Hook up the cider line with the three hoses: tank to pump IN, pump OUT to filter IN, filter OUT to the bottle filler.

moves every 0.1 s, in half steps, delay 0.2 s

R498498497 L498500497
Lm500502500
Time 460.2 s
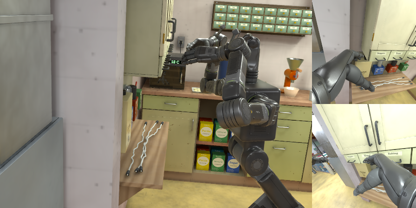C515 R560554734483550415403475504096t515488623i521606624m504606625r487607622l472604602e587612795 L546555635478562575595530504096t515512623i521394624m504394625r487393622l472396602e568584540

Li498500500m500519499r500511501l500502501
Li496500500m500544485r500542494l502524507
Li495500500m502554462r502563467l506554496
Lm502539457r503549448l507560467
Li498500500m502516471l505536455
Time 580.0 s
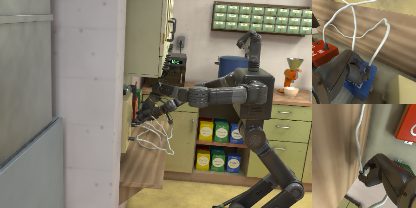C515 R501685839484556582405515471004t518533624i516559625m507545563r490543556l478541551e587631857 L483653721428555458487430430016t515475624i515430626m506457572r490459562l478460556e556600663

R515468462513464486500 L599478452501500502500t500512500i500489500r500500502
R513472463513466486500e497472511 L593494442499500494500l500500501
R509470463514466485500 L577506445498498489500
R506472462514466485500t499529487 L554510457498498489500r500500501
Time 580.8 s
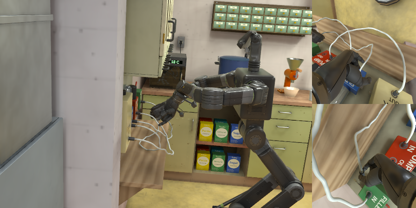C515 R504674823456547577434541437004t517533624i516559625m507545563r490543556l478541551e587621861 L513648708428555458487430430036t515488625i515419626m506457574r490460566l478461560e568596641

R499476459513468483500
R498478457513466483500
R498482457512468481500
R497484458512470481500
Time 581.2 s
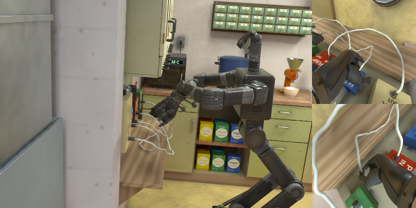C515 R504670816444545570455554429004t517533624i516559625m507545563r490543556l478541551e584616860 L513648707429556457487430430036t515488625i515419626m506457574r490460566l478461560e568596641

R496486461512472484500e475474480
R498490464510476485500
R498492469509480488500
R497496471507484489500
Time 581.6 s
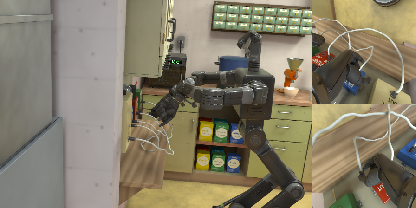C515 R503667807436547561478565427004t517533624i516559625m507545563r490543556l478541551e579612857 L513648707429556457487430430036t515488625i515419626m506457574r490460566l478461560e568596641

R498496476504486491500
R500496484503490494500
R499496491502494496500
Rt499529488i506470485
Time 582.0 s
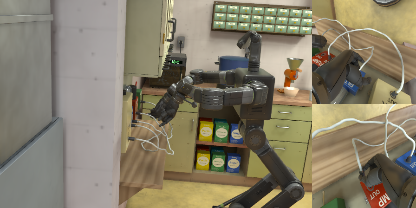C515 R502666801432549555492570429004t517533624i516559625m507545563r490543556l478541551e576609853 L513648707429556457487430430036t515488625i515419626m506457574r490460566l478461560e568596641

R502498499
hold
hold
hold
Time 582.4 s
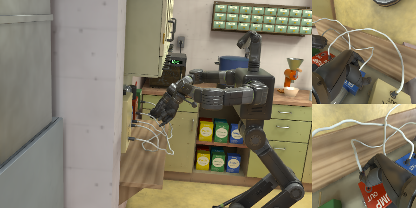C515 R501666800432549554495571429004t515533624i516559625m507545563r490543556l478541551e575609852 L513648707429556457487430430036t515488625i515419626m506457574r490460566l478461560e568596641

Rt504529488
hold
hold
R491488501501500497500
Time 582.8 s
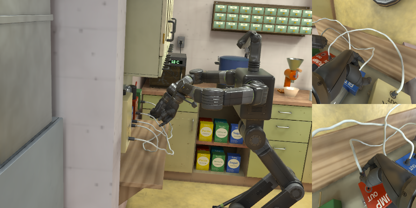C515 R501666800432549554495570429004t513533624i516559625m507545563r490543556l478541551e575609852 L513648707429556457487430430036t515488625i515419626m506457574r490460566l478461560e568596641

R480480502500500496500
R467468503500500493500
R461464504499500491500
R460468502499500491500
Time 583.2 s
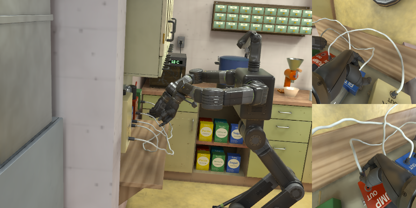C515 R499665800432550554496571429004t513533624i516559625m507545563r490543556l478541551e574608851 L513648707429556457487430430036t515488625i515419626m506457574r490460566l478461560e568596641

R464478502499500494500
R473488502
R482494501t505529488
hold
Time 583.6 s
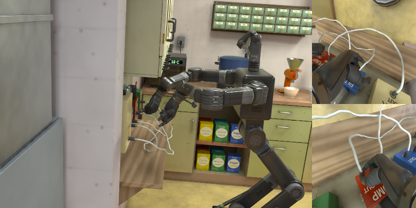C515 R492660800435554554500571429004t513533624i516559625m507545563r490543556l478541551e571605847 L513648707429556457487430430036t515488625i515419626m506457574r490460566l478461560e568596641

R498498501
hold
hold
hold
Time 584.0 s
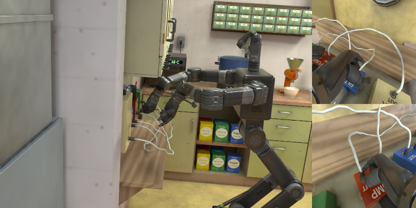C515 R489659800435554554500570429005t514532624i516559625m507545563r490543556l478541551e570605846 L513648707429556457487430430036t515488625i515419626m506457574r490460566l478461560e568596641

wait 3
R503498501
hold
Rt505529487i506471485
hold
hold
R500496500
R498494501
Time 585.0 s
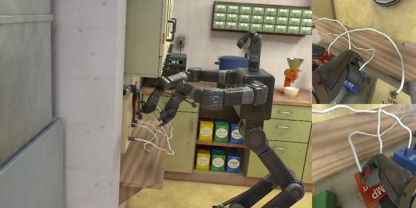C515 R489659801435554554500570429005t515533624i516559625m507545563r490543556l478541551e570605846 L513648707429556457487430430036t515488625i515419626m506457574r490460566l478461560e568596641

R494494501
R489496502
R487498501
R488498500
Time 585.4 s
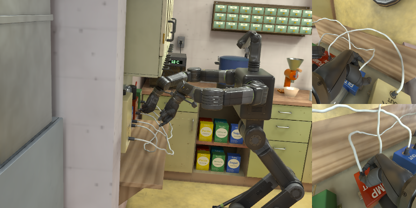C515 R488659801435554554500570429004t515533624i516559625m507545563r490543556l478541551e570605845 L513648707429556457487430430036t515488625i515419626m506457574r490460566l478461560e568596641

R493498500
hold
hold
hold
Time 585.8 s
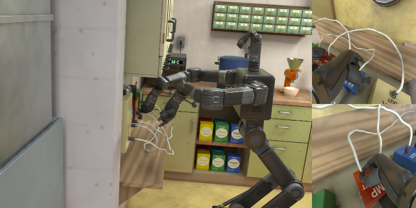C515 R486659801436554554500570429004t516533624i516559625m507545563r490543556l478541551e569605844 L513648707429556457487430430036t515488625i515419626m506457574r490460566l478461560e568596641

R495496503501496497500
R492492507499492494500
R486488512499490491500
R482488517498490489500
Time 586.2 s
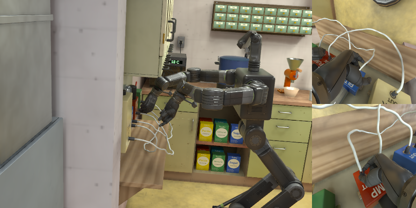C515 R486659801436555553502571429004t516533624i516559625m507545563r490543556l478541551e569605843 L513648707429556457487430430036t515488625i515419626m506457574r490460566l478461560e568596641

R478486517499490491500
R473486518499492494500t501527488
R469486518501494497500t501527488
R466488517500496500500 L498500501
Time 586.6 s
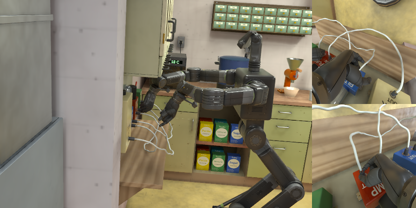C515 R484658802436561548513569429003t518534623i516560625m507545563r490543556l478541551e568604842 L514648707429555457487430430036t515488625i515419626m506457574r490460566l478461560e568596641

hold
R478492515501502502500
hold
hold
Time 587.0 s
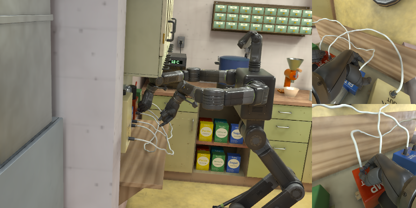C515 R481657802437563545517568429000t521540621i515565626m507545563r490543556l478541551e567604840 L514648707429556457487430430036t515488625i515419626m506457574r490460566l478461560e568596641

hold
hold
R496496509502508511500e506492510
R502500503501514518500
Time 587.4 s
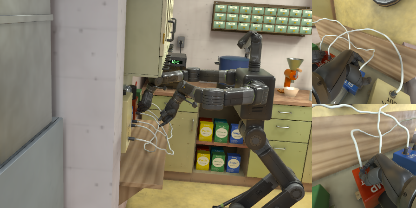C515 R481657802437563545518568429000t521541621i515566626m507545563r490543556l478541551e567604839 L514648707429556457487430430036t515488625i515419626m506457574r490460566l478461560e568596641

R507502500502516520500
R511502498502516515500
R509502499502510511500
Rt501524489i507466485
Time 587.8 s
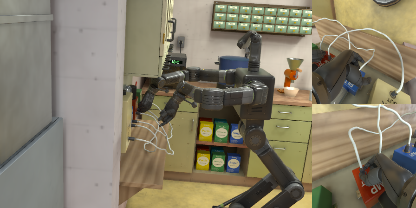C515 R482658802435557551506570429001t519539622i515565626m507545563r490543556l478541551e568603842 L513649707429556457487430430036t515488625i515419626m506457574r490460566l478461560e568596641

R508498502
R506498503500502500500t502526488
hold
hold
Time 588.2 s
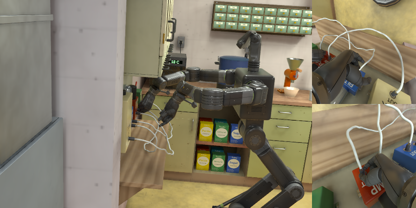C515 R482658802435554553501570429002t518537622i515563626m507545563r490543556l478541551e568604842 L513649707429556457487430430036t515488625i515419626m506457574r490460566l478461560e568596641

R504498500t502520491i505475490
R503498501t500507498i501491498
Rt499500500i499500500
Rt499499500i496501500
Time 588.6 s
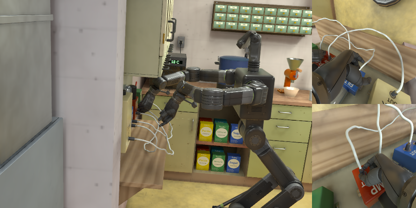C515 R482658801435554553501570429002t519537623i520564626m507545563r490543556l478541551e568604842 L513649707429556457487430430036t515488625i515419626m506457574r490460566l478461560e568596641

Rt501498499i499501499
R502498499t501498500i499501499 L501498502
R505494497t500494500i499504499m500499502r500499501l500499501
R509488492t498493501m500499505r500500503l501498503
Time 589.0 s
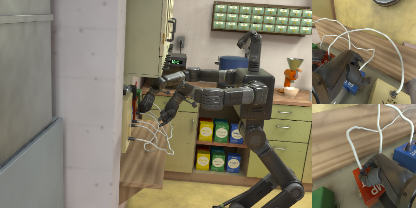C515 R482658802436555554501570429006t518535622i516566626m507545563r490543556l478541551e568604842 L513648707429556457487430430036t515488625i515419626m506457574r490460566l478461560e568596641

R523474487t498493502i500502500m500500506r500498506l501499505
R539464480499500503500t498496501i500499500m500500506r500499503l500499503
R562456480499500505500m499499505r501497504l500500502
R582456490500500507500t499497500i500501500m499499504r500498503l500500502
